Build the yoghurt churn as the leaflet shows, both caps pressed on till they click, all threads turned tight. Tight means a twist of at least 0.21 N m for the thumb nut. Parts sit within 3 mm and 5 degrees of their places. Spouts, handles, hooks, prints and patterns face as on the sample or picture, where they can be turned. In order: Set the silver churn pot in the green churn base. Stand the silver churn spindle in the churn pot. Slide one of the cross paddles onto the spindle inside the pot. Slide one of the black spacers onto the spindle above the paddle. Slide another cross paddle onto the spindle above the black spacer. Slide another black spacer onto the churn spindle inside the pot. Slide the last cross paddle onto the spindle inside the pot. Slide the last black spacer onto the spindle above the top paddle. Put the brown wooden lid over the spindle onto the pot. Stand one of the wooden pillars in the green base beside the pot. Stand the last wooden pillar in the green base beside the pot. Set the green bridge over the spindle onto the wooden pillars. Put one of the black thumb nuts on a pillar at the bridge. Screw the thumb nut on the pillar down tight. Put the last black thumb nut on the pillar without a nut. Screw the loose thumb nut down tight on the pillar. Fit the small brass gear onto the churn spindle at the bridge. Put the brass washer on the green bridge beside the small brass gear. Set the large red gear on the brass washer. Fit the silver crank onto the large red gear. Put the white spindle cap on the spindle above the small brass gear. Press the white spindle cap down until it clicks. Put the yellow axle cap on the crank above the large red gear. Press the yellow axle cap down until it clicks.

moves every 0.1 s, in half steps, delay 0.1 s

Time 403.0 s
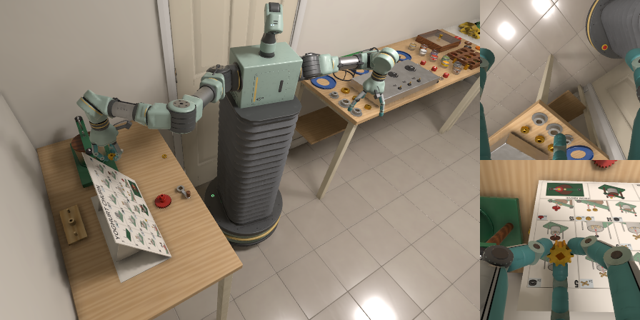C548 R394715445500600500504500400019t500482646i515509647m486509646e463660441 L662709537500600500407500464142t500582647i571459647m429459647e677682598

R405482592500532500500
R403492594500534502500
R401496593500534502500
R399500595500534502500
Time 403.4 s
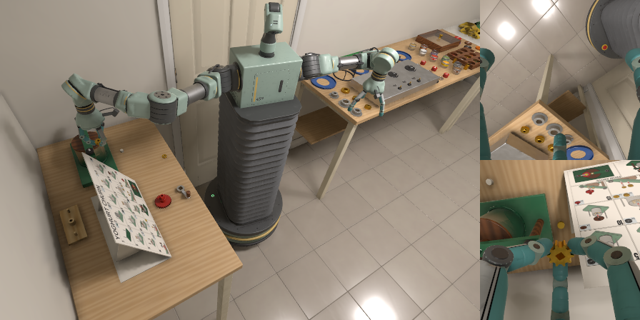C548 R378712459501600500485500401019t500482646i515509647m486509646e446659449 L662709537500600500407500464142t500582647i571459647m429459647e677682598

R399500597500534500500
R399500597500534500500
R399500597500534500500
R403504594500534502500
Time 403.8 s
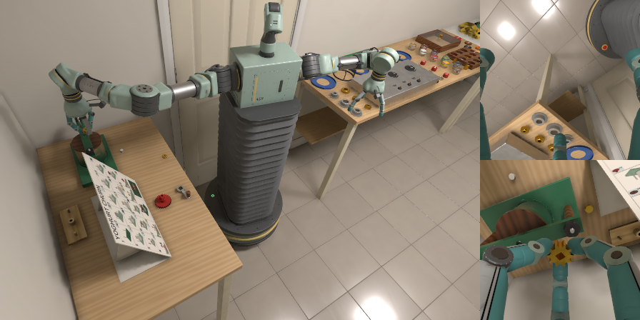C548 R362712475501600500467500406019t500482646i515509647m486509646e429662461 L662709537500600500407500464142t500582647i571459647m429459647e678682598

R414510586500532502500
R435528564500530502500
R459542541500526502500
R481552521500520502500
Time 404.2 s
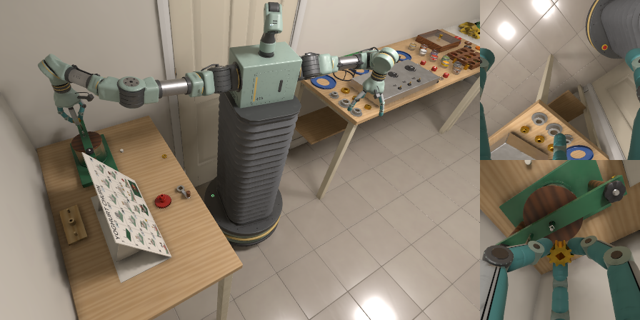C548 R347714489501600500450501414019t500482646i515509647m486509646e415667477 L662709537500600500407500464142t500582647i571459647m429459647e678682598

R493552510
R500536504500506500500
hold
hold
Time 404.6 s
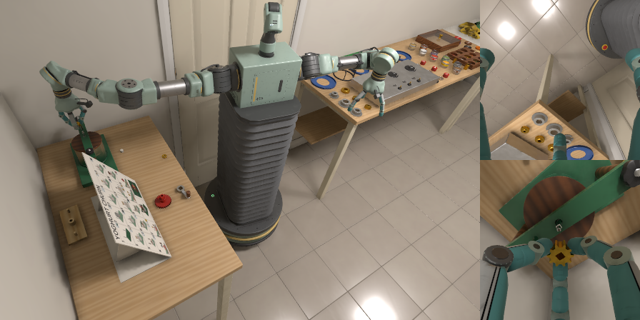C548 R344723491500600500442500418019t500482646i515509647m486509646e413671479 L662709537500600500407500464142t500582647i571459647m429459647e678682598

R500498504
hold
hold
R512510503498500502500
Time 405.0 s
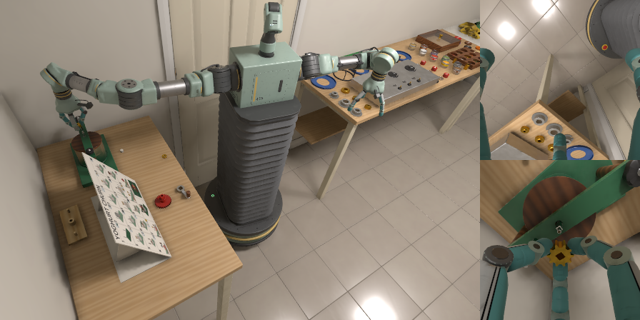C548 R344724491500600501442501419019t500482646i515509647m486509646e413671480 L662709537500600500407500465142t500582647i571459647m429459647e678682598

R522522504
R524522504e520490469
R516512503500502500500
hold
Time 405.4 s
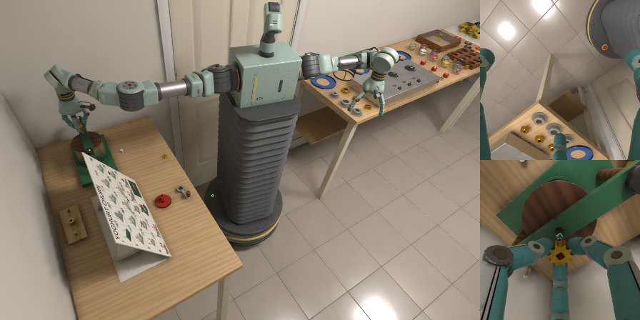C548 R346727491500600500442499419019t500482646i515509647m486509646e415671476 L662709537500600500407500464142t500582647i571459647m429459647e678682598

hold
hold
hold
hold
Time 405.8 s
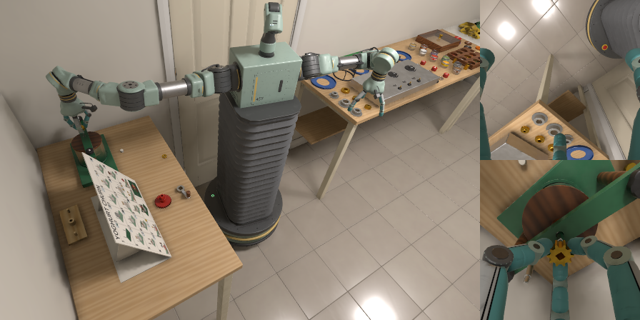C548 R347727491500600500441500419019t500482646i515509647m486509646e415670476 L662709537500600500407500465142t500582647i571459647m429459647e678682598

hold
R504498502
hold
hold
R502496502
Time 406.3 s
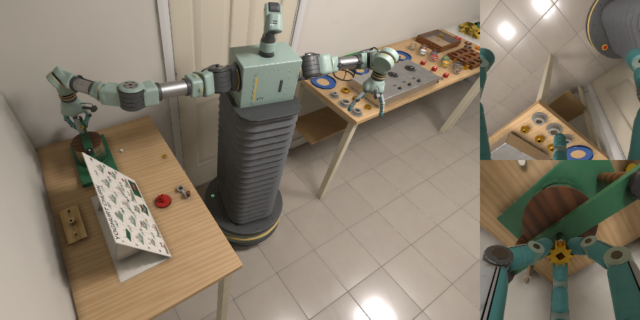C548 R347727491500600500441500419019t500482646i515509647m486509646e415670475 L662709537500600500407500464142t500582647i571459647m429459647e678682598

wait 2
R500498502
hold
R500502502i481489489m517491491
R500506504
R500510504
R500512504
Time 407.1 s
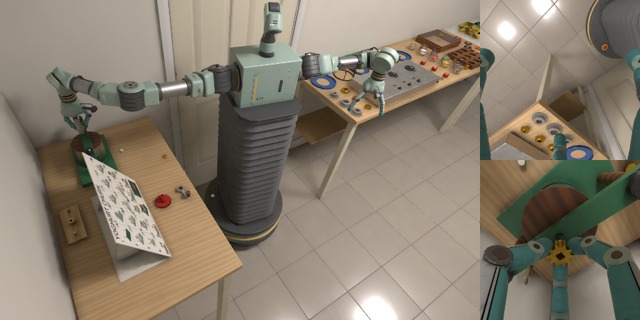C548 R347728491500600500441500419019t500482646i515509647m485509647e415670475 L662709537500600500407500464142t500582647i571459647m429459647e678682598

R500512502
R502512502
R502512502
R502512502
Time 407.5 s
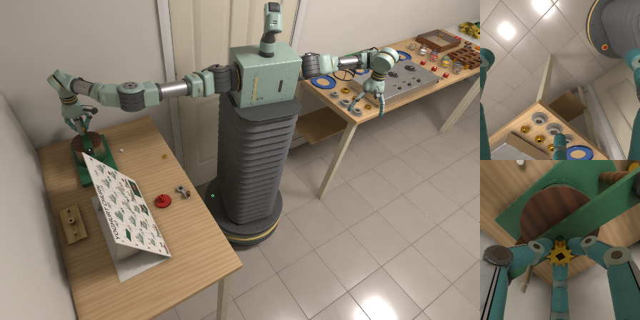C548 R347730491500600500441500419019t500483646i515509647m485509647e415671475 L662709537500600500407500464142t500582647i571459647m429459647e678682598

R502512502
R500510502
R500512502
R500512502
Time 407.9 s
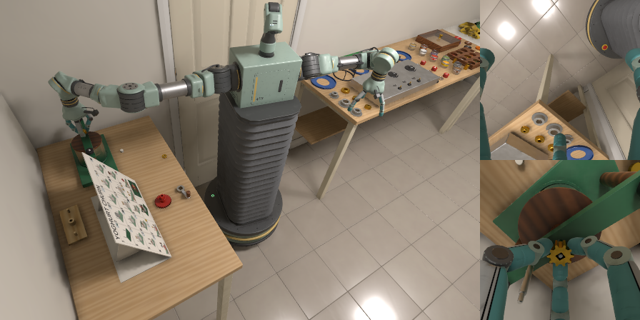C548 R347733491500600500441500419019t500483646i515509647m485509647e415672475 L662709537500600500407500464142t500582647i571459647m429459647e678682598

R500512502
R502508504
R502504502
hold
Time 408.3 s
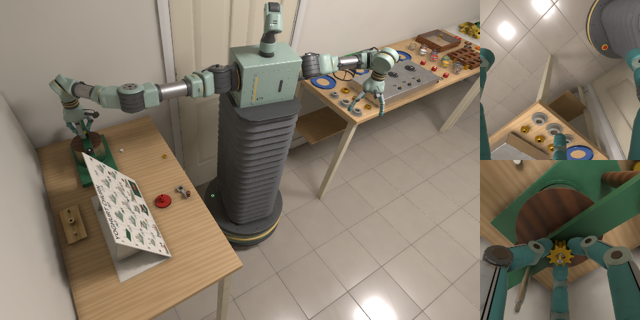C548 R347735491500600500441500419019t500483646i515509647m485509647e415672475 L662709537500600500407500464142t500582647i571459647m429459647e678682598

hold
Rt501512494i482489489m517492491
Rt500506497i491494495m508496496
Rt500499500i500500501m500500501
Rt500499500i501501500m499501500
Rt500497500i502502500m498502500
Rt500497500i503502499m497502499
Rt500491500i508504499m492505499
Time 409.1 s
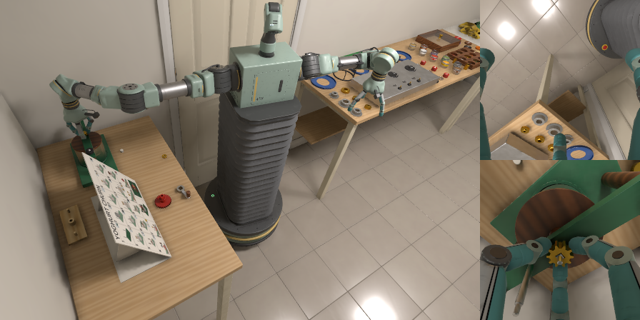C548 R347735491500600500441500419023t500480646i517510647m483510647e415672475 L662709537500600500407500464142t500582647i571459647m429459647e678682598

Rt500493500i508504500m491505500
Ri506502500m494503500
Ri502501500
hold
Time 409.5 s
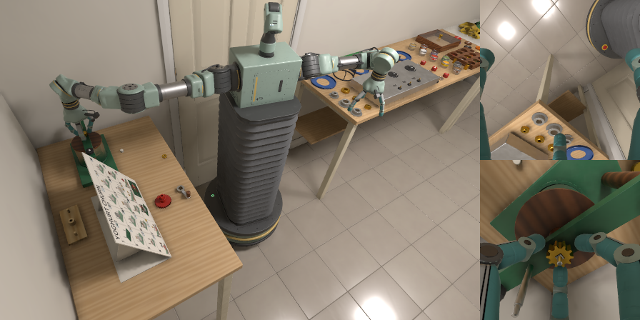C548 R347736491500600500441500419040t500473646i524514646m476514646e415672475 L662709537500600500407500464142t500582647i571459647m429459647e678682598

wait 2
R500484504
R500462504
R502426504
R502394502500498500500
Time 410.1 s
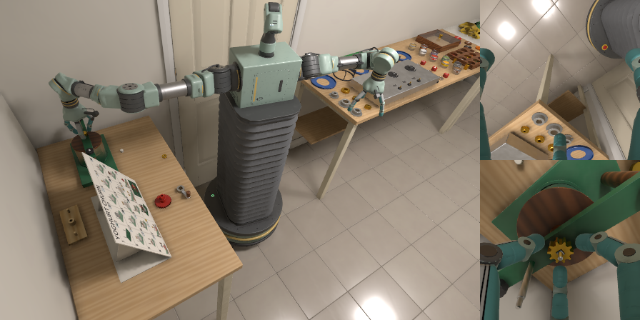C548 R347733491500600500441500419040t500472646i524514646m476514646e415672475 L662709537500600500407500464142t500582647i571459647m429459647e678682598

R510386503500496500500
R520400505500492500500
R541442509498490500500
R565488513498486500500
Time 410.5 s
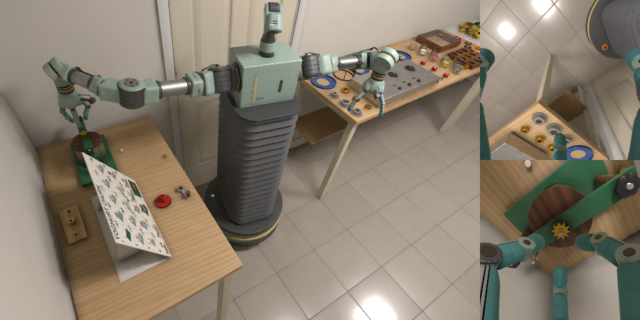C548 R349716491500600500443500418040t500472646i524514646m476514646e416667475 L662709537500600500407500464142t500582647i571459647m429459647e678682598

R589530516500484500500
R607556519500484500500
R617570520502484498500
R619576522502484498500
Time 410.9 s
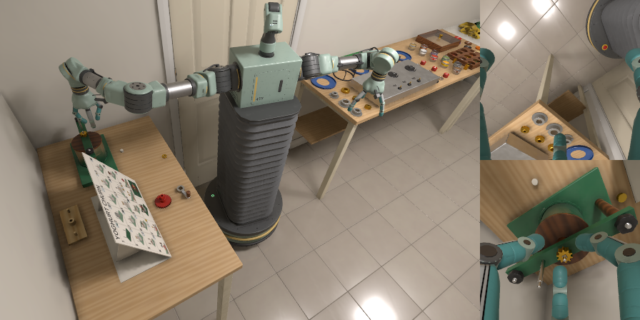C548 R362720493499600499450499413040t500472646i524514646m476514646e424664465 L662709537500600500407500464142t500582647i571459647m429459647e678682598

R619578522502482498500
R619576524500482498500
R619576522500482498500
R619576522500484498500
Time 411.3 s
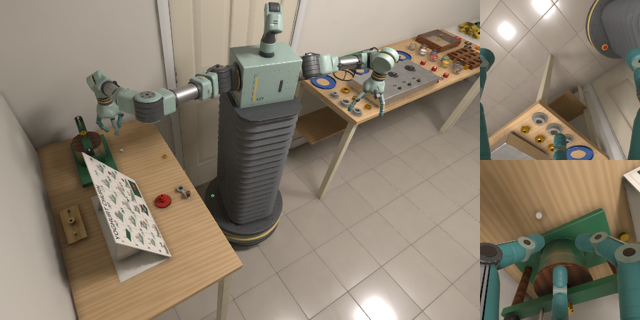C548 R382733497499600499459499409040t500472646i524514646m476514646e435665455 L662709537500600500407500465142t500582647i571459647m429459647e678682598

R617576520500484498500
R617576522500484498500
R617574522502484498500
R617574522502484500500e538522475
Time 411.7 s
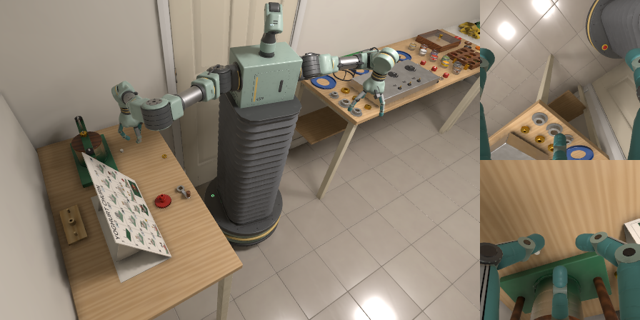C548 R401746500500600499468499405040t500472646i524514646m476514646e443667449 L663709537500600500407500464142t500582647i571459647m429459647e678682598

R613572520500484500500
R607568519500484500500
R591558518500486498500
R575548515
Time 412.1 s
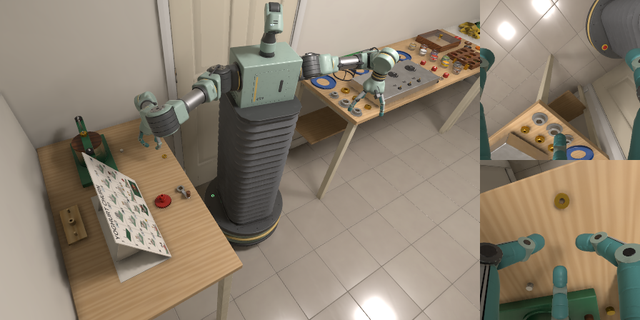C548 R419758503499600499477499403040t500472646i524514646m476514646e448671446 L663709537500600500407500464142t500582647i571459647m429459647e678682598

R549532511
R528516506500498500500
hold
hold
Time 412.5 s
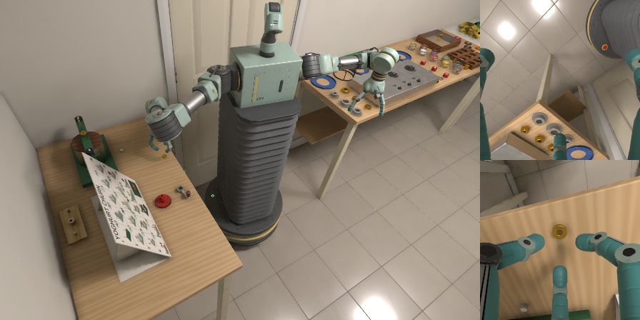C548 R428763504500600500480500402040t500472646i524514646m476514646e449676445 L663709537500600500407500464142t500582647i571459647m429459647e678682598

R498500502
hold
R498506502m501499500
R498528502t500505499i493496498m507496498
R496552502t500501500i499499500m501499500
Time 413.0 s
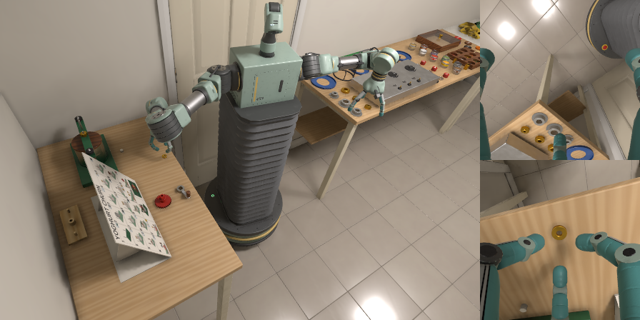C548 R428764504500600500480500402040t500472646i524514646m476514646e449676445 L663709537500600500407500464142t500582647i571459647m429459647e678682598

R496564502t500507498i491495497m509495497
R496562502t500498501i503501501m497501501
R498544502e493532508
R500528504m495503502e496518504
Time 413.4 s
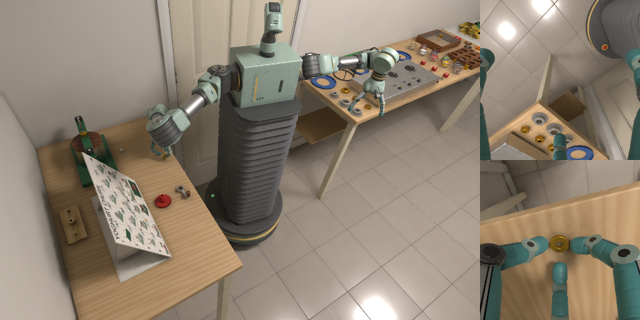C548 R427774504500600500480500402030t500476646i520511645m480511645e448683445 L663709537500600500407500464142t500582647i571459647m429459647e678682598

R500512502
hold
hold
hold
hold
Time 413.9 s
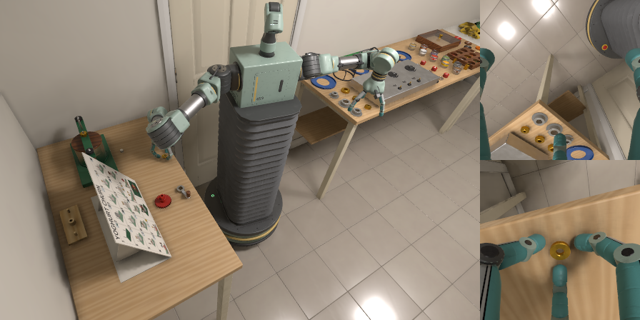C548 R427776504500600500480500402038t500473647i523513646m477513647e447686446 L663709537500600500407500464142t500582647i571459647m429459647e677682598

hold
R498500500
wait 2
R498500502t500501500m501500500
Rt500505500i496498500m504498500
hold
Rt500505500m504498500
Rt500505500i496498500m504497500
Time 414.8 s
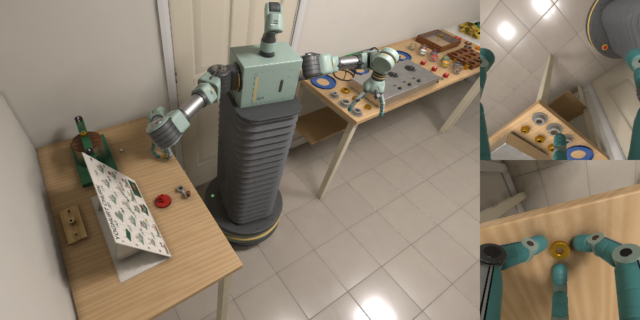C548 R427777504500600500480500402032t500476647i521512646m479512647e448686446 L663709537500600500407500464142t500582647i571459647m429459647e677682598

Rt500505500i496498500m504498500
Rt500505500m504498500
Rt500505500i496498500m505498500
Rt500505500i496498500m504497500
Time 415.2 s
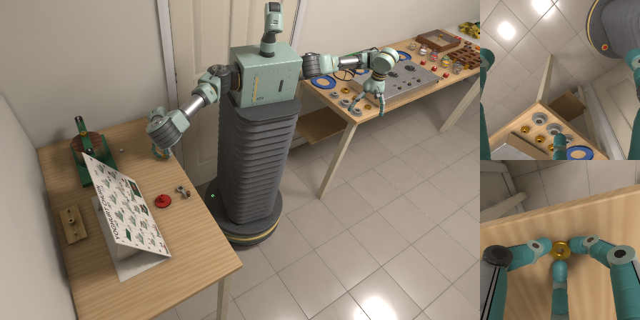C548 R427777504500600500480500402023t500482647i517510646m483510647e448686446 L663709537500600500407500464142t500582647i571459647m429459647e677682598

Rt500501500i496498500m500499500
Rt500503498i497498498m504497498
Rt500506497i493496496m508495496
Ri494496496
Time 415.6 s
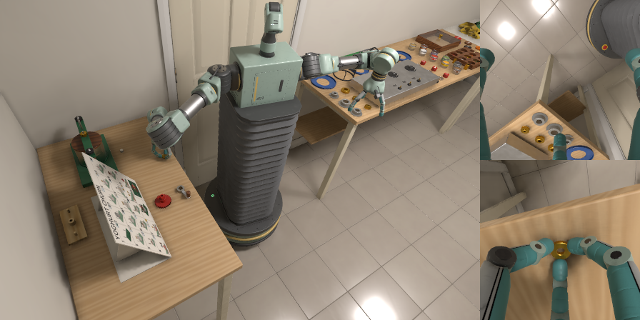C548 R427776504500600500480500402019t500483647i515509647m484509647e448686446 L663709537500600500407500464142t500582647i571459647m429459647e677682598

hold
Ri496497498
Rm506497497
Ri496498499
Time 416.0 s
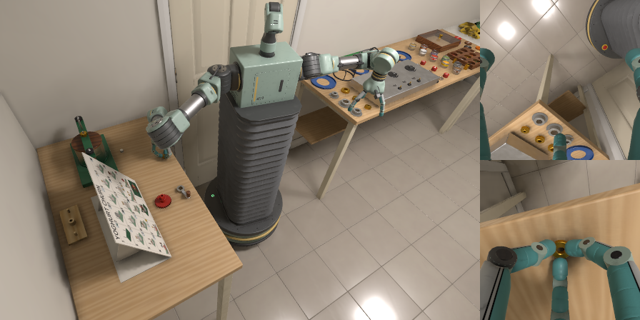C548 R427776504499600500480500402013t500487646i513508645m488507645e447685446 L663709537500600500407500464142t500582647i571459647m429459647e677682598

Rt500502499i495497498m505497497
Ri494497497m506496497
Rt500503498i493496496m507496496
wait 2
R500500502
R500494502
R500488502
R498482502
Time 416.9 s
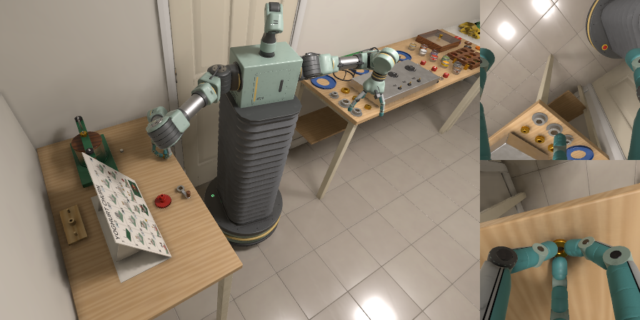C548 R427776504500600500480500402010t500488644i513507645m488506645e448685446 L663709537500600500407500464142t500582647i571459647m429459647e677682598

R496476502
R494470502500496500500
R480452499500492500500
R462434499500488500500
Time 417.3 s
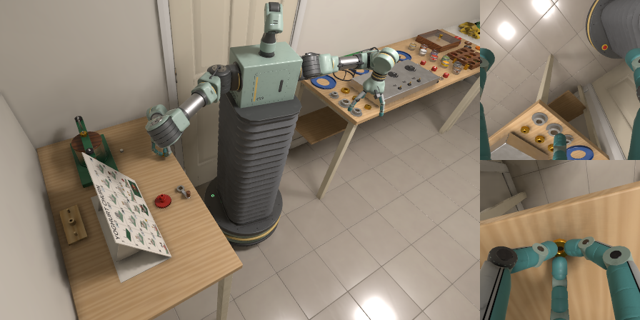C548 R427773504500600500480500402010t500488644i513507645m488506645e448683446 L663709537500600500407500464142t500582647i571459647m429459647e677682598

R434422497500486500500
R414420498500484500500
R398420497500482500500
R392420497500482500500
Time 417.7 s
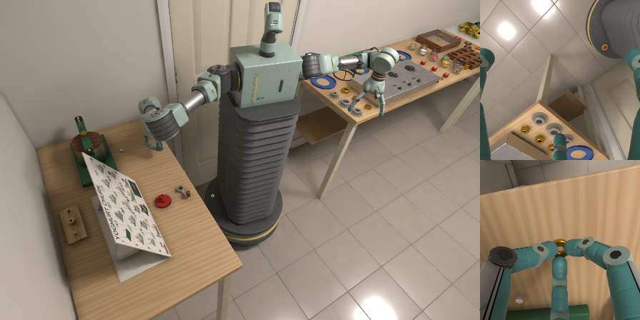C548 R419762504500600500488500401010t500488644i513507645m488506645e446675446 L663709537500600500407500464142t500582647i571459647m429459647e677682598

R390420498500482500500
R390420496500482500500
R390420498500482500500
R390418496500480500500
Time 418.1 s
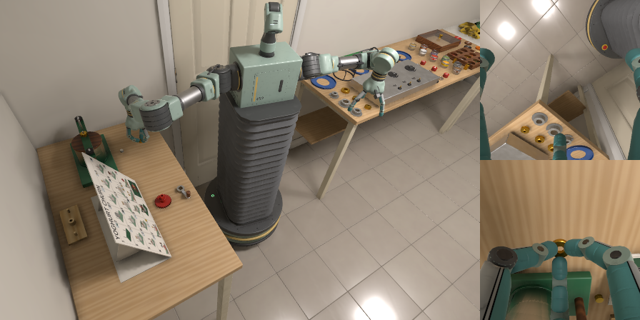C548 R401749503500600500498500400010t500488644i513507645m488506645e441668450 L662709537500600500407500464142t500582647i571459647m429459647e677682598

R390418498500480500500
R390418496500480500500
R390420496498482500500
R392420497498482502500
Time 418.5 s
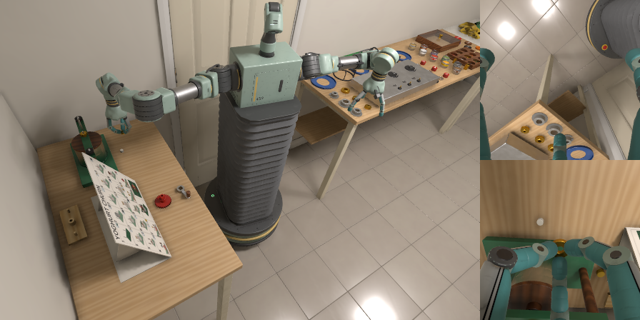C548 R383736502501600500509500400010t500488644i513507645m488506645e434664456 L662709537500600500407500464142t500582647i571459647m429459647e677682598

R392420497498482502500
R392422497500482502500
R392426497500482502500
R394436499500482502500
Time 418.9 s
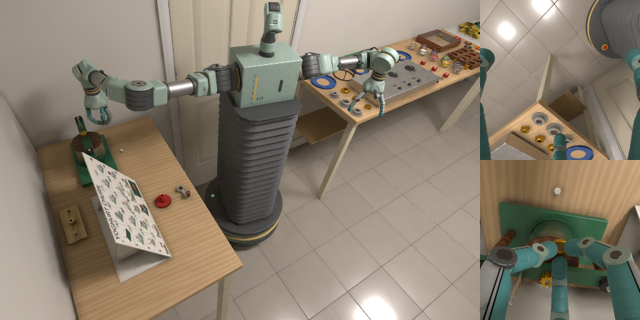C548 R365723501500600500519500402010t500488644i513507645m488506645e425661466 L662709537500600500407500464142t500582647i571459647m429459647e678682598

R398454499498484502500
R404474499500486502500
R418492498498488500500
R436502498
